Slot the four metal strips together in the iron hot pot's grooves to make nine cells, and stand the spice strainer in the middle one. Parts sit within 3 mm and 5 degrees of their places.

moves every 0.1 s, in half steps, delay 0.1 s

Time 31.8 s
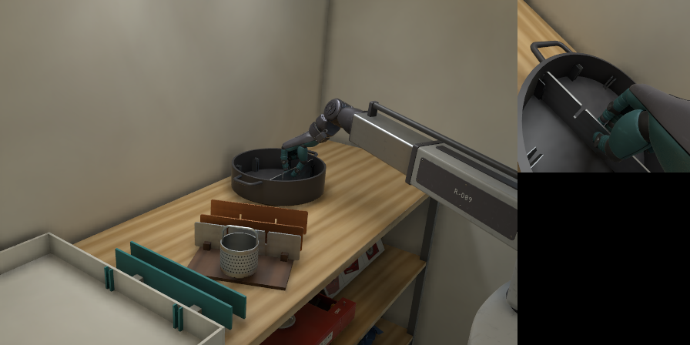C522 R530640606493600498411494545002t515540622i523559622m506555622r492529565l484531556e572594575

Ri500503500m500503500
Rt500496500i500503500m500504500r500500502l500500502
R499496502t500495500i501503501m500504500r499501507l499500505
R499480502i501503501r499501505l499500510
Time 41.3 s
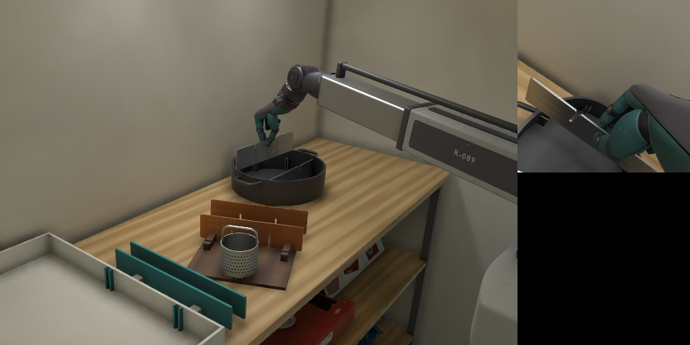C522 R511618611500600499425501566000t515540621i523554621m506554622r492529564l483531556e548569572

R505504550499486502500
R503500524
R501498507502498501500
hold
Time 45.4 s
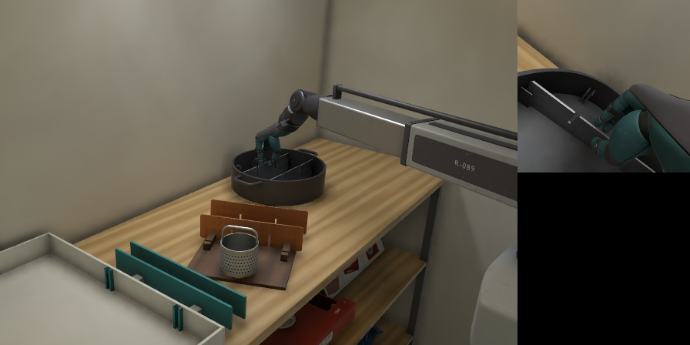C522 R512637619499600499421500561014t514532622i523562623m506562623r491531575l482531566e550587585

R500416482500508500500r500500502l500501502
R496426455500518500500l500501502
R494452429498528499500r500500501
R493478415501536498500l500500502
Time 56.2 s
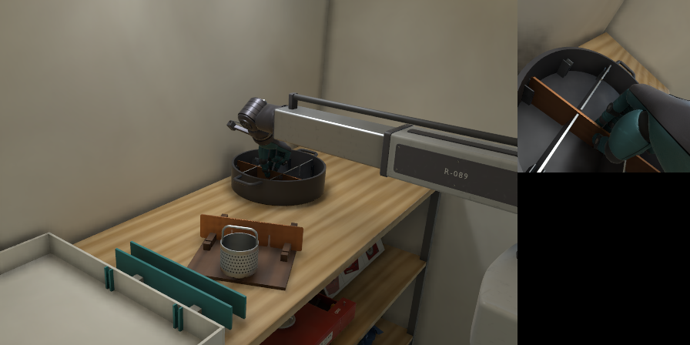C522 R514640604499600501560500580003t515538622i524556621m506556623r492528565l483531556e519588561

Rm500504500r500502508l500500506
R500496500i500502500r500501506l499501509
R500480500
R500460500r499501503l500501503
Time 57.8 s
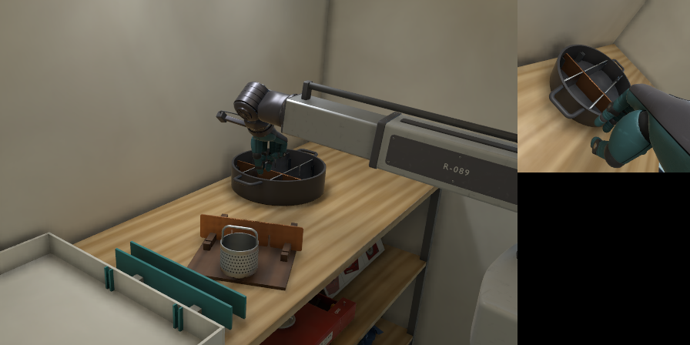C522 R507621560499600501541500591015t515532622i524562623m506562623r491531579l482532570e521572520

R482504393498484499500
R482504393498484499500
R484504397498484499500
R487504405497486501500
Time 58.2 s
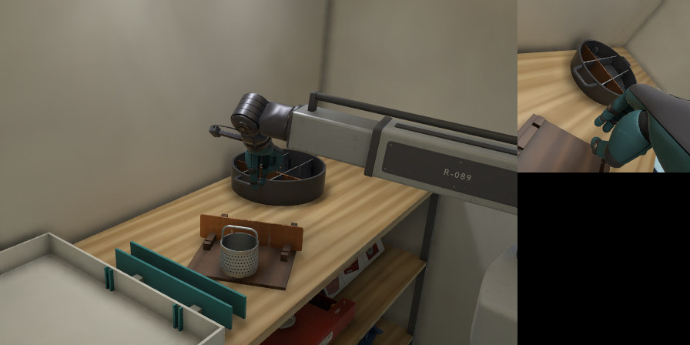C522 R504622540500600501531499595015t515532622i524562623m506562623r491531579l482532571e522573499

R488504428497490501500
R491502452498492499500
R496502478
hold
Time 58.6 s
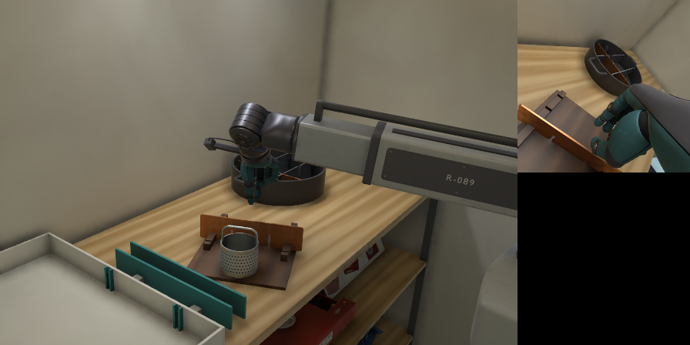C522 R502622522500600500523500597015t515532622i524562623m506562623r491531579l482532571e523574485

R501500503497500501500
hold
hold
hold
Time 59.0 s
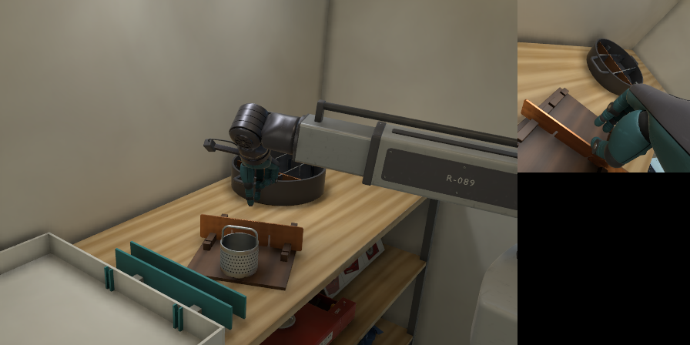C522 R501623520500600499521500598015t515532622i524562623m506562623r491531579l482532571e523574484

hold
hold
R500500504
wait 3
R501520503
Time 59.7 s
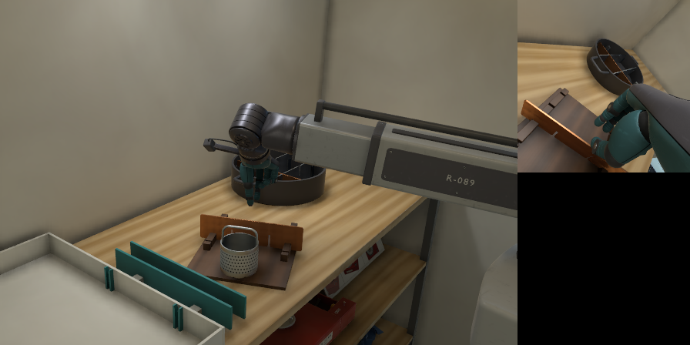C522 R501623520500600499521501598015t515532622i524562623m506562623r491531579l482532571e523574484

R501544503
R501564503502502501500
R501572503t500502500i500498499m500499500
R501560503t500505500i500495499m500496500
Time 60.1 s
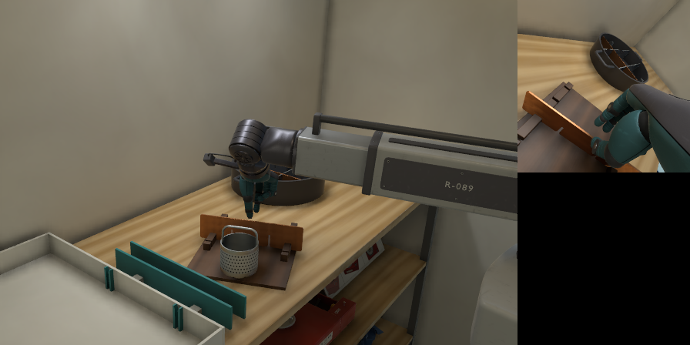C522 R501632520500600500522500598015t515532622i524562623m506562623r491531579l482532571e523580484

R501540503i500497499
R502518501t500504500i500499500m500496500
R502508501t500504500m500496500
R501500503t500504500m500496500
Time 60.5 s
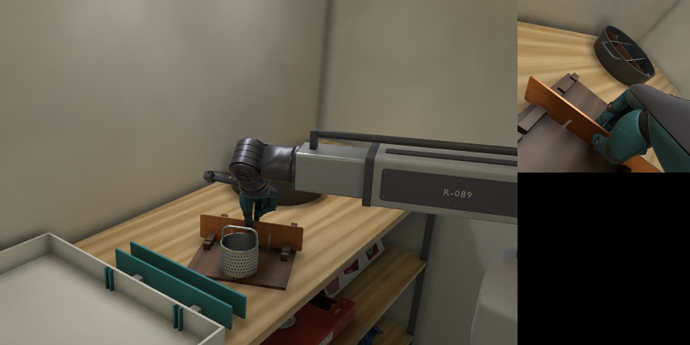C522 R501640520500600500522500597006t515538622i524559622m506558623r491531579l482532571e523588484

Rt500504500i500498499m500496500
Rt500499500i500496499
Ri500499500m500501500
Ri500502501
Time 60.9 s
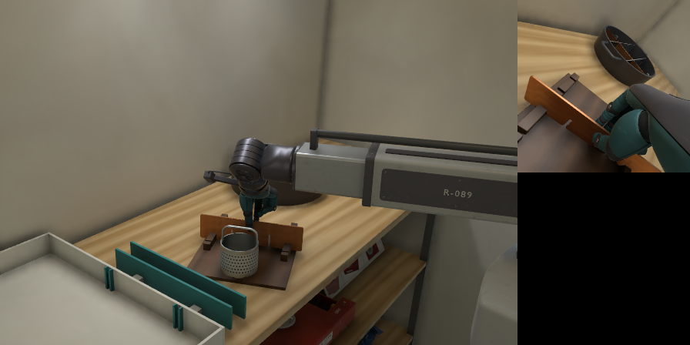C522 R501640520500600500522500598002t515539622i524556621m506555623r491531579l482532571e523588484

Ri500501501m500501500
Ri500497499
Ri500496499
Ri500497499
Ri500498500
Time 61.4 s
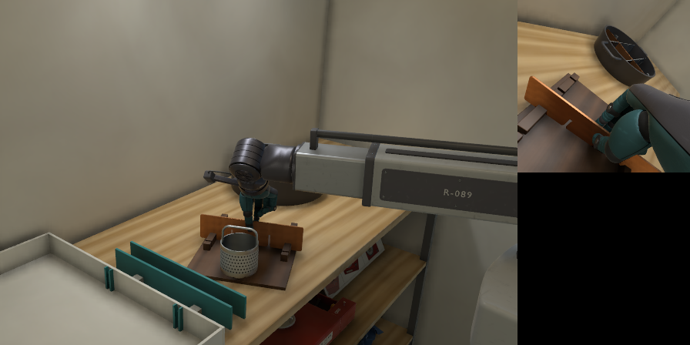C522 R501640520500600500522500598003t515538622i524556621m506556623r491531579l482532571e523588484

Rt500501499i500501500m500499499
Rt501508497i499498499m500496498r500500498l501500499
Rt502514495i499495499m500493497r500499496l501499496
Rt502518493i498492498m499491496l502499496
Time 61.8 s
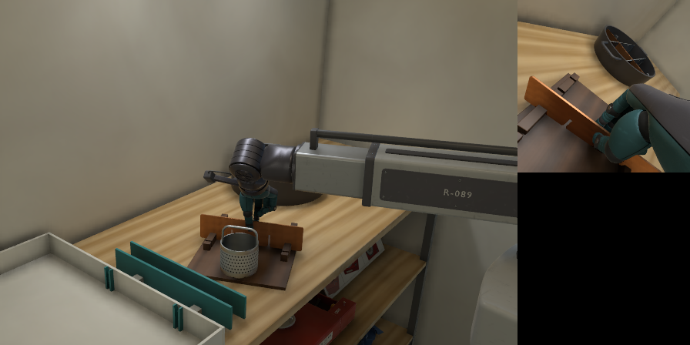C522 R501640520500600500522500598000t515540621i523555621m506555622r491531578l482532570e523588484

Rt502516493r500499496l502499496
Ri498492497m499491496r500499496l502499496
Rr500499496l501499496
R501490503r500499496l501499496
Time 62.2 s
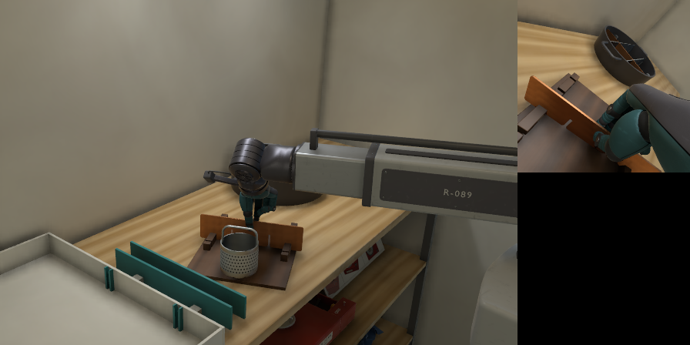C522 R501640520500600500522500598000t515541621i523554621m506554622r492530573l484531564e523588484

R501476503r500499496l501500497
R501454503r500499496l500500497
R502436501r500499496
R502426501r500499496l500500498
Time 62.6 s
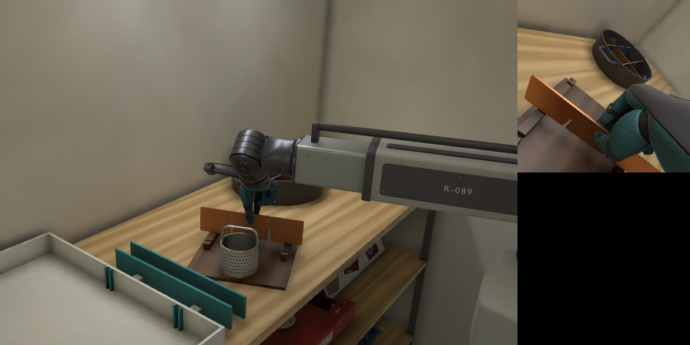C522 R501634520500600500522500598000t515541621i523554621m506554623r492529569l484530559e523585484

R501426503r500500496l500501499
R501440503
R501458503
R499478502r500500497l501500500
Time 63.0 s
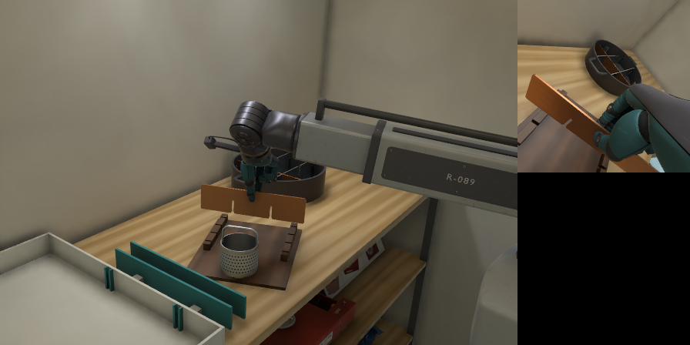C522 R502621520500600500522500598000t515541621i523554621m506554622r492528566l483531557e523573484

hold
R501496503
hold
hold
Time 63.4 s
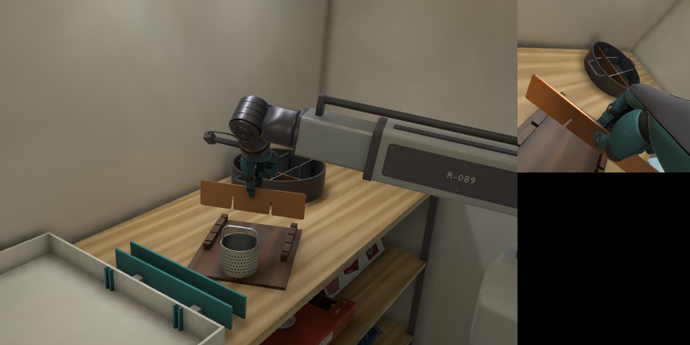C522 R501619520500600500522500598000t515541621i523554621m506554622r492528565l483531557e523571484

R504498518
R509498539500504500500
R518500568500508500500
R525500590500510500500
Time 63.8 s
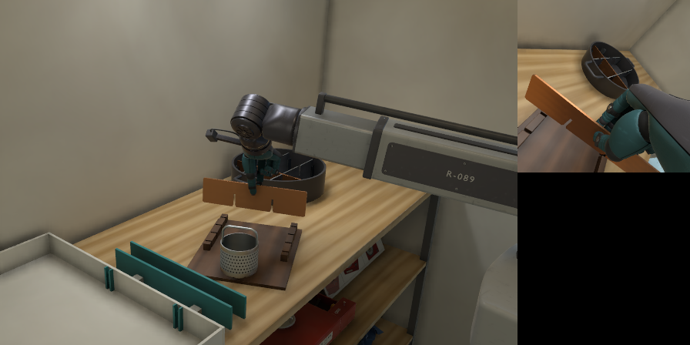C522 R502619524500600500523500597000t515541621i523554621m506554623r492528565l483531557e523571487

R529500608501512498500
R529498612501514498500
R529500612501514498500
R530500611502512501500
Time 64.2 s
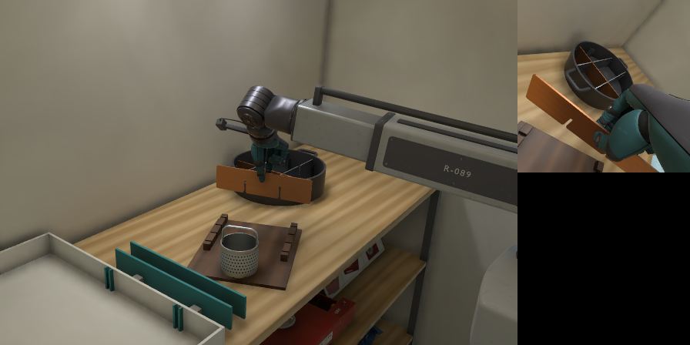C522 R508619547501600500533500595000t515541621i523554621m506554622r492528565l483531557e524571505

R531500613502512501500
R531498613503514499500
R531498613501514498500
R529500612501514498500t501515493m499491495
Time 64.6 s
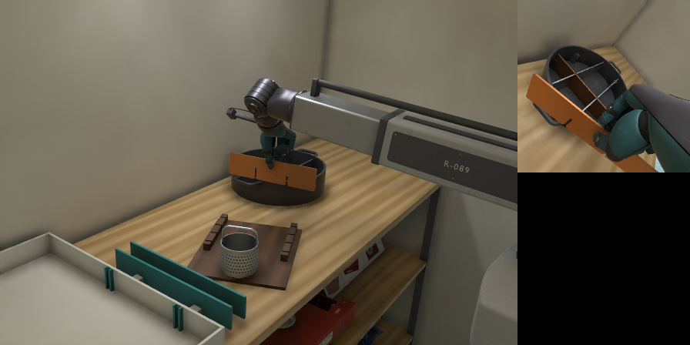C522 R514619568501600500540499592000t515541621i523554621m506554622r492528565l483531557e526571526

R531500613502512501500
R529498612502512501500
R531498613503512499500
R529498612503514499500
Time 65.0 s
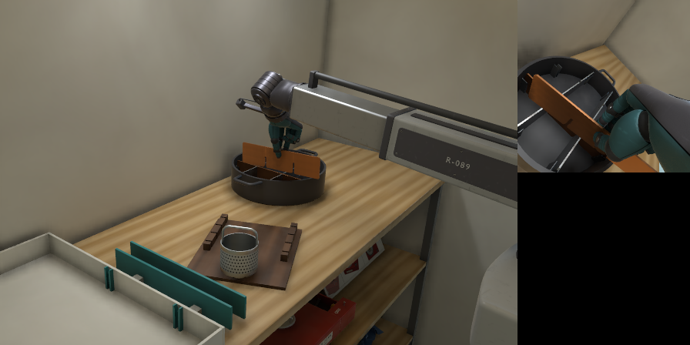C522 R521620594501600500550499587000t515541621i523554621m506554622r492528565l483531557e528571548

R529498608503514499500
R527498604501512498500
R522498584500508500500
R517498558502506501500
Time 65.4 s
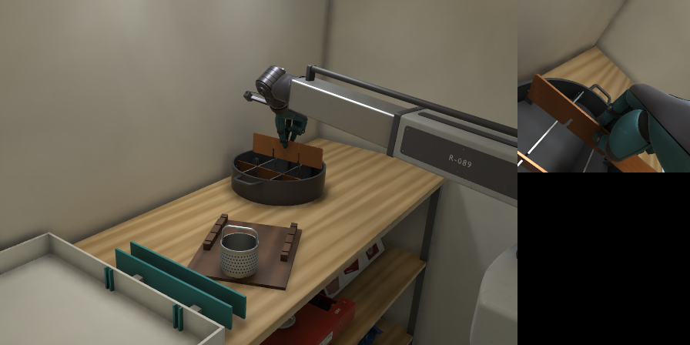C522 R526620616502600500557499582000t515541621i523554621m506554622r492528565l483531557e529572570

R509496530
hold
hold
hold
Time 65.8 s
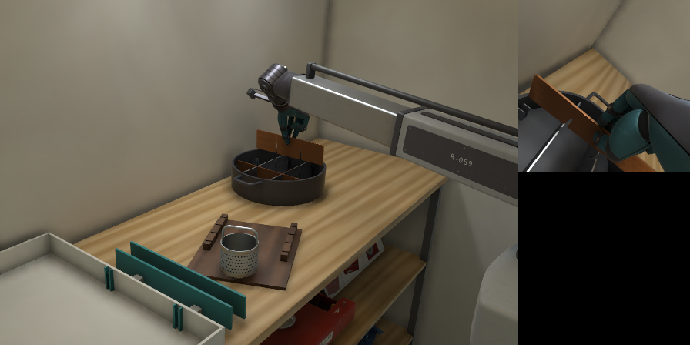C522 R528620622502600501559498581000t515541621i523554621m506554622r492528565l483531557e530572577

R500498500
hold
R501498498
hold
hold
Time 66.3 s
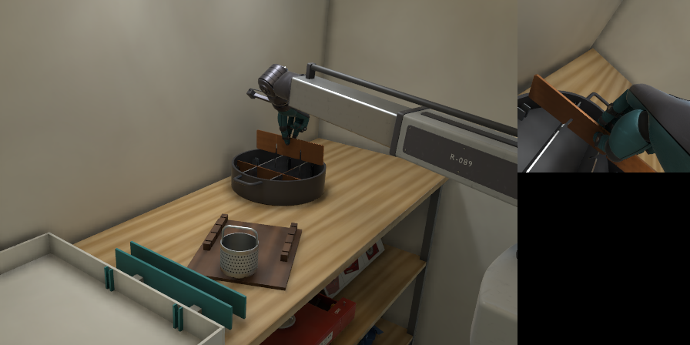C522 R528621622502600501559498581000t515541621i523554621m506554622r492528565l483531557e530572577

hold
R497506501499498502500
R497516501499496506500
R499532502
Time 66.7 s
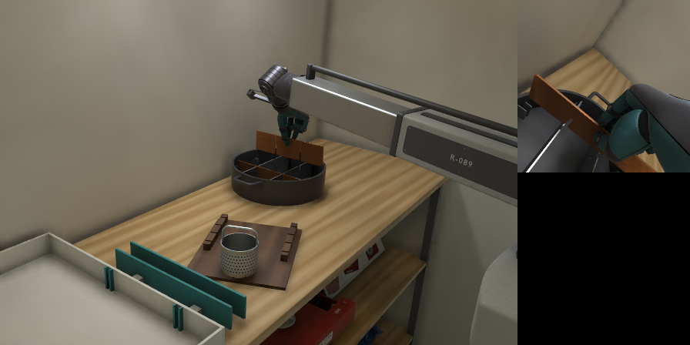C522 R528622622501600501558499581000t515541621i523554621m506554622r492528565l483531557e530572577

R500542500t500515493m500492496
R500540500
R501530498
R500514500
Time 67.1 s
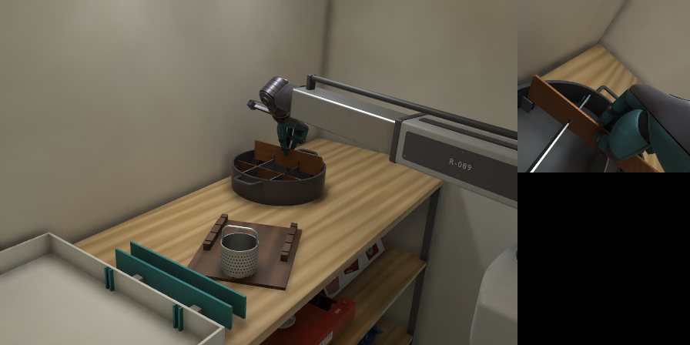C522 R527630621499600500557500582000t514541621i523554621m506554622r492528565l483531557e531579577

R500502500
hold
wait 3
R502494501
hold
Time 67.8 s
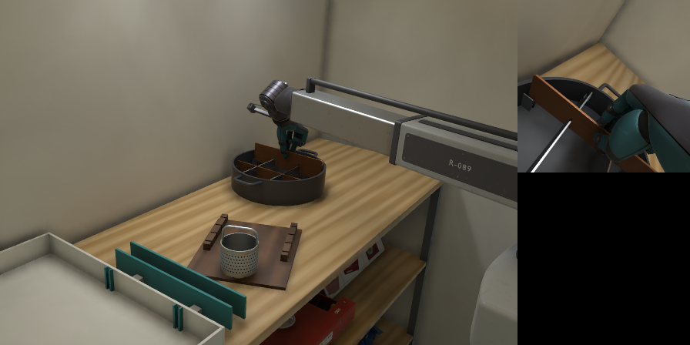C522 R527632621499600501557500582000t515541621i523554621m506554622r492528565l483531557e531581577

hold
hold
R502506501497500501500
R502518501
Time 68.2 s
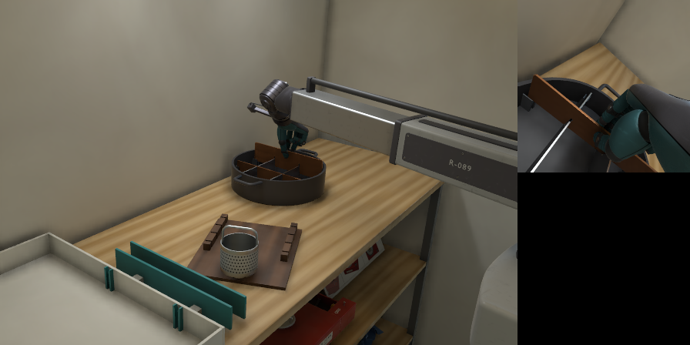C522 R528631621499600500557500582000t515541621i523554621m506554622r492528565l483531557e531581577

R501532503
R502540501
R502534501
R500522500t500512495i499495498m499494497
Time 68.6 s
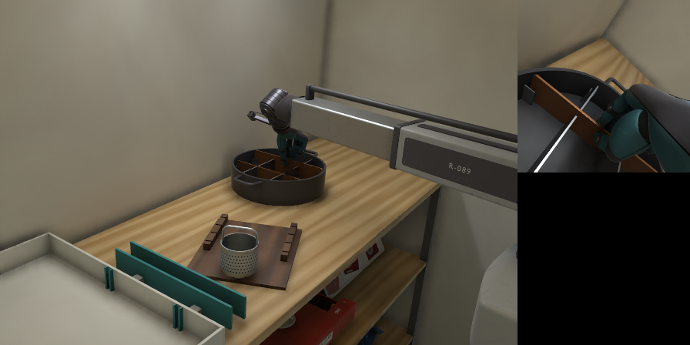C522 R528639622499600499557501582000t514541621i523554621m506554622r492528565l483531557e531586578

R500508500t500504499i500498500m500498499r500500499
R500500500t500499500i500501500m500501500r500500499l501500500
R500498500r499500500l499500500
Rt500499500m500501500r499500500l499500500
Ri500501500r500500499l500500501
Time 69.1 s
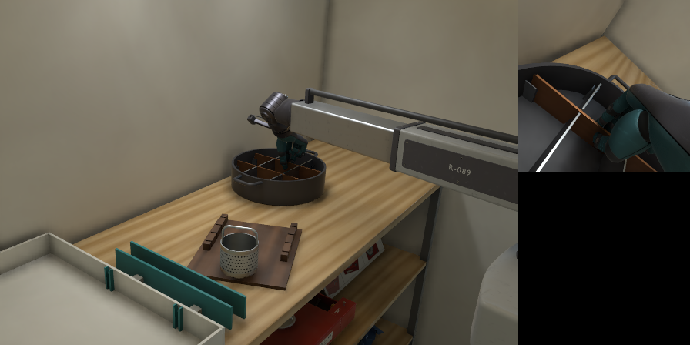C522 R528640622499600499557501582001t515539622i523556621m506555623r492528565l484531556e531588578

Rt500497500i500503501m500503500r501500500l501500500
Rt500495500i500507501m500506500r500500503l501500502
R502500501t500495500r500499505l500501506
Ri500503500r499502508l500499508
Rm500502500r499502506l499501509
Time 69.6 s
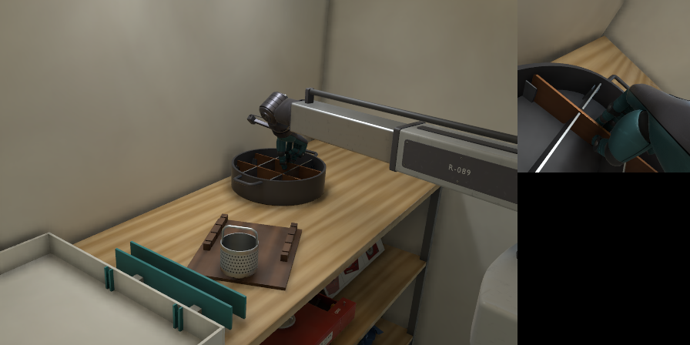C522 R528640622499600499557501582012t514535622i523562623m506561623r492528568l483531559e531588577

R500486500r500501504l500501504
R500466500i501500500r500501503l500501503
R499438497r500501503l500501502
R497414489t501499500l500501502
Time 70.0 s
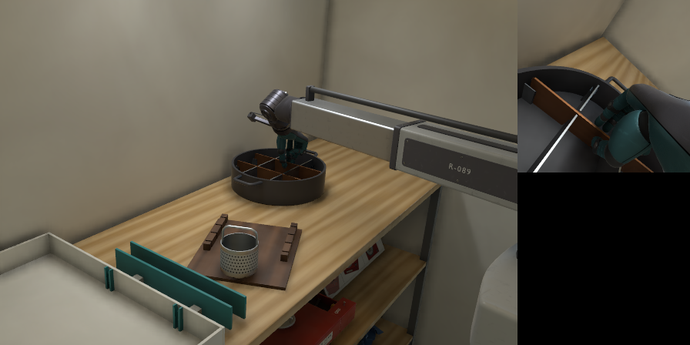C522 R528637621499600499557501582014t514533622i523562622m506563623r492530575l482531566e531586577

R490416463500498500500r500501502l500501502
R483436430500494500500l500501503
R477462407498490499500
R475484397498490499500
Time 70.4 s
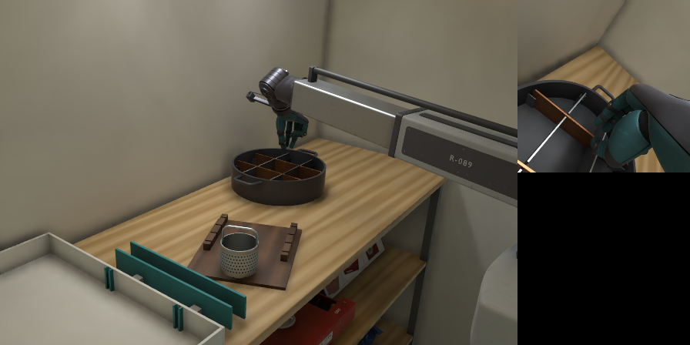C522 R526621614498600500556501583015t515533622i524562622m506563623r492531578l482532569e530572570

R473496393500490500500l500500501
R471498392500492500500
R471498392498492499500
R473498393498490499500
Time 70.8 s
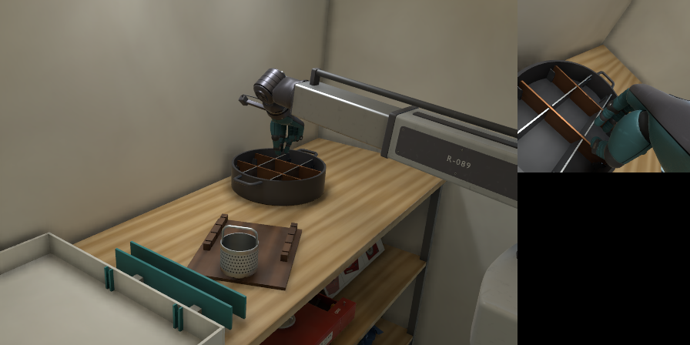C522 R520619592499600500550501587015t515532622i524562622m506563623r492531578l482533570e528570548

R473500393498490499500
R473498393498490499500
R473498393498490499500
R473498393497490501500
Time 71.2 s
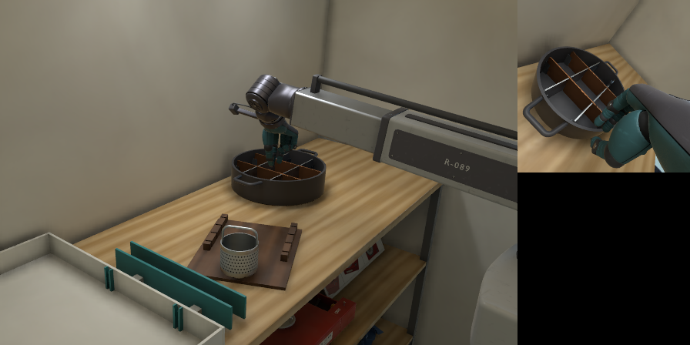C522 R514618569500600500544500590015t515532622i524562622m506563623r492531578l482532570e526570527

R473498393497492501500
R473498393498492499500
R473498393498490499500
R473498393498490499500
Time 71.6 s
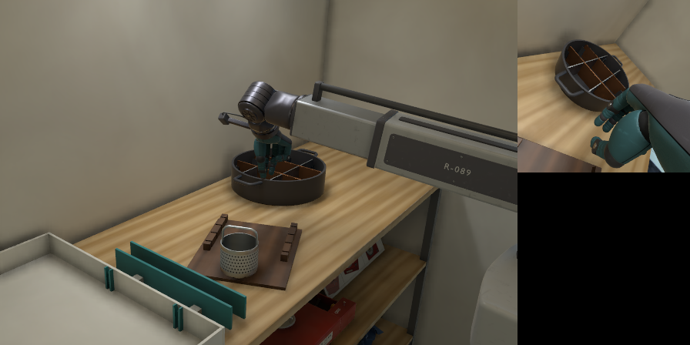C522 R510618549499600500538500592015t515532622i524562622m506563623r492531578l482532570e524570507

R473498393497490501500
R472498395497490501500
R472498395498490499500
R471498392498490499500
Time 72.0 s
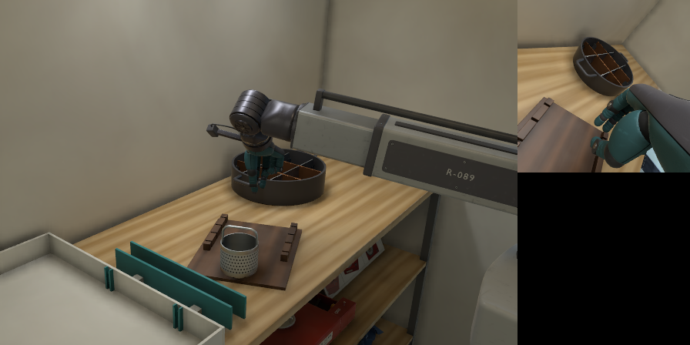C522 R503617523500600500531500595015t515532622i524562622m506563623r492531578l482532570e522569487

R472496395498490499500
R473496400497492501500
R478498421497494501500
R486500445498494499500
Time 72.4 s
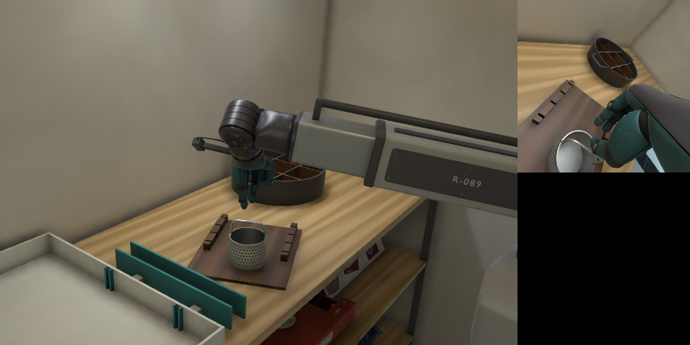C522 R498617501500600500524500597015t515532622i524562622m506563623r492531578l482532570e519569468

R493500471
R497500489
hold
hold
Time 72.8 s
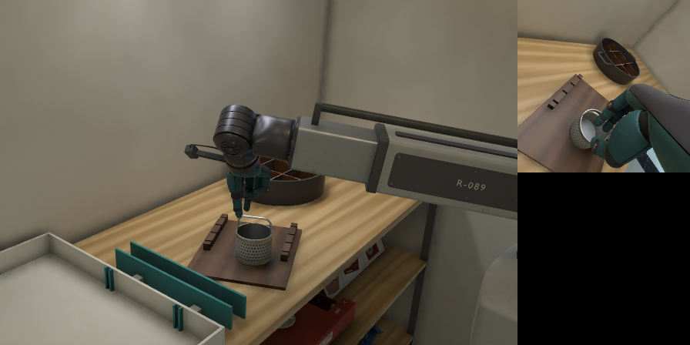C522 R496617492501600500522500598015t515532622i524562622m506563623r492531578l482532570e518569462

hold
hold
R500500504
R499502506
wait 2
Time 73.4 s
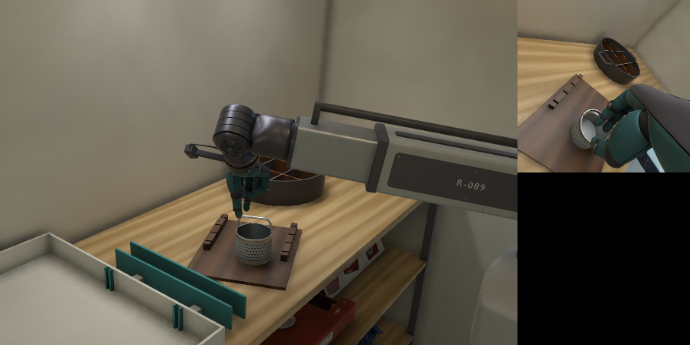C522 R495617493501600499522501598015t515532622i524562622m506563623r492531578l482532570e518569462

hold
R508498515
R516500529501500503500
R529500544
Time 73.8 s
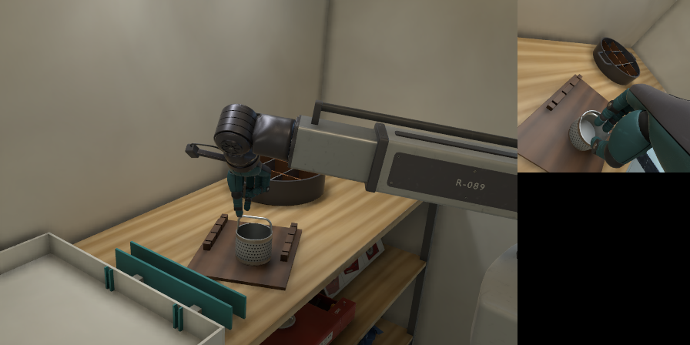C522 R496617495500600499522501598015t515532622i524562622m506563623r492531578l482532570e518569463

R534500552
R529500547
R519500533
R510500516
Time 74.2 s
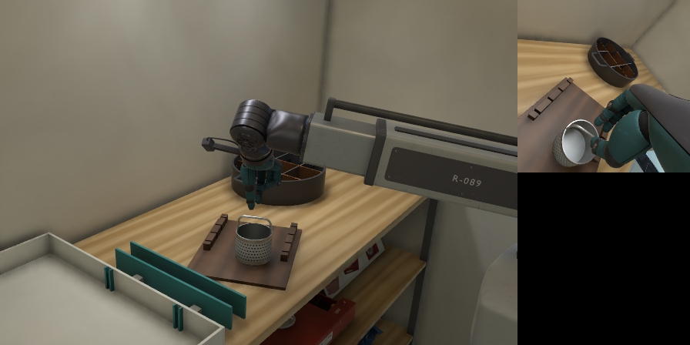C522 R502617504499600499522501598015t515532622i524562622m506563623r492531578l482532570e524569470

R503500506
hold
hold
R500516504503500499500
R500534504
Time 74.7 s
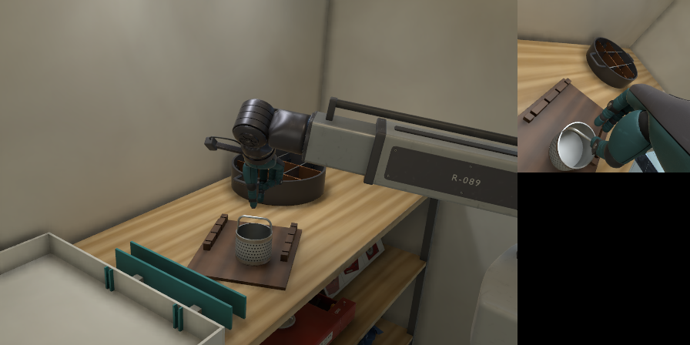C522 R503617505499600500522500598015t515532622i524562622m506563623r492531578l482532570e525569472

R500552504
R501558503
R501548503
R501530503
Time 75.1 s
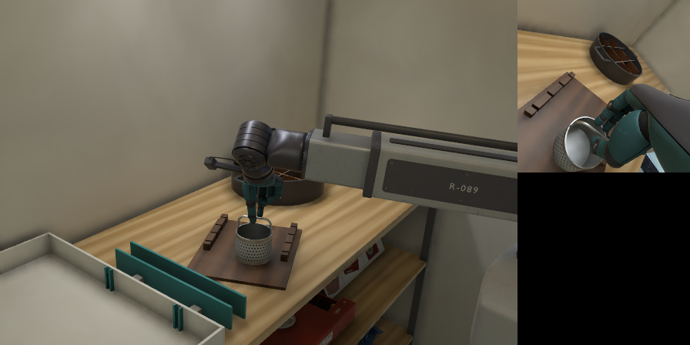C522 R503628505500600501522499598015t515532622i524562622m506563623r492531578l482532570e525577471

R501514503
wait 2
Rt500501500i500501500m500499500
Rt500504500i500498500m500496500
Rm500496500
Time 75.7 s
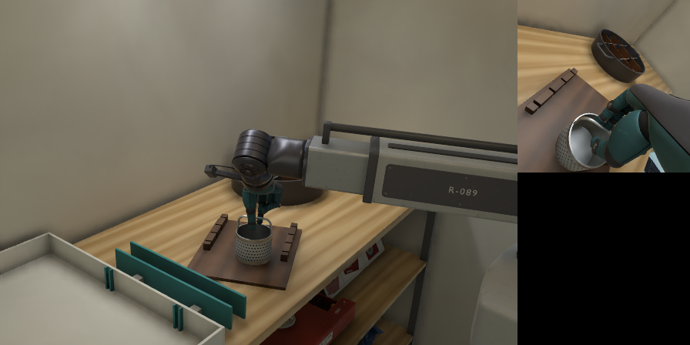C522 R503630505500600501522499598015t515533622i524562622m506563623r492531578l482532570e525581471

Rt500504500m500496500
Rt500504500i500498499m500496500
Ri500497499m500496500
Rt500503500i500499500m500495500
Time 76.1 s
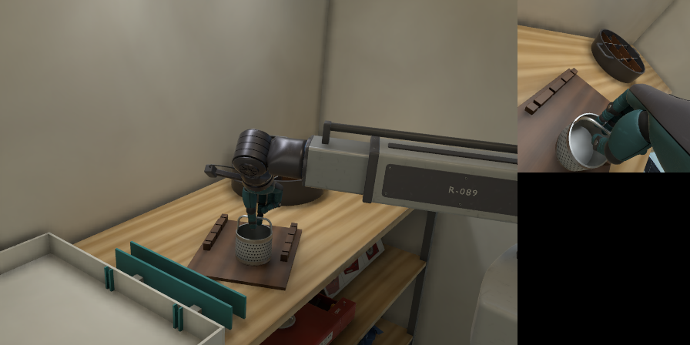C522 R503630505500600501522499598007t515537622i524560622m506558623r492531578l482532570e525581471

Rt499504500i500501500m500495500
hold
Rt500504500i500498499
Ri500495499
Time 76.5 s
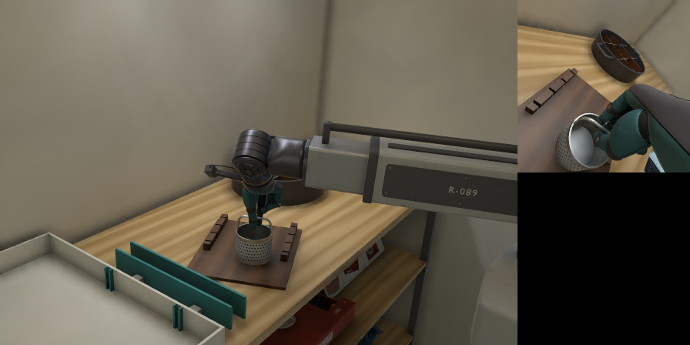C522 R503630505500600501522499598000t515541622i524559622m506552623r492531578l482532570e525581471

Ri500498500
Ri500502501
Ri499500500
Ri500496499
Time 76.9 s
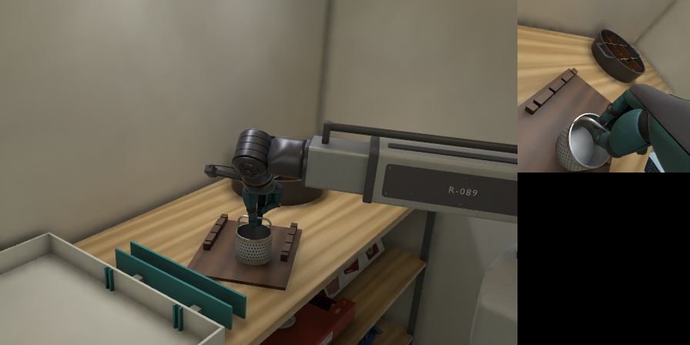C522 R503630505500600501522499598000t515543622i524558622m507552623r492531578l482532570e525581471

hold
Rt500500499i500498499
Rt500506498i499499500m500496499r500500499
Rr500499496l501499497
R499498502l501499496
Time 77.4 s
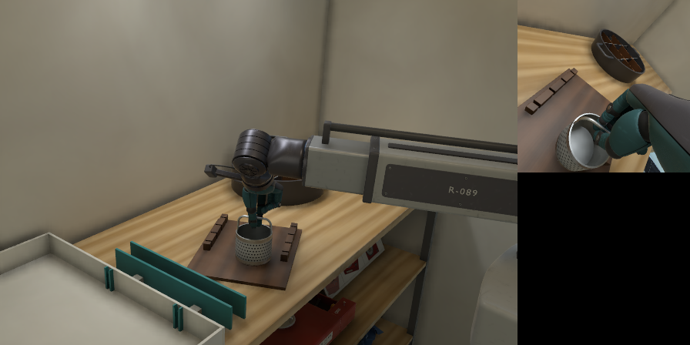C522 R503630505500600501522499598000t515543622i524554621m507552623r492531578l482532570e525581471

R499488502m499497498r500499496
R501472503r500499496l501500497
R502454501m499496498r500499496
R502438501t501511495i499496499m499493497
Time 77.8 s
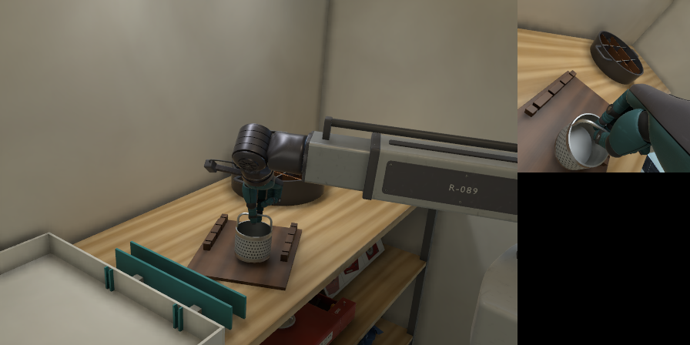C522 R503627505500600501521499598000t515544622i523554621m506552623r492530573l483531565e525578471

R501430503t502517492i499493498m499490495r500499496l501500497
R501430503t502518491i498492497m499490495r500499496l501500496
R501446503r500499496
R501466503r500499496l501500496
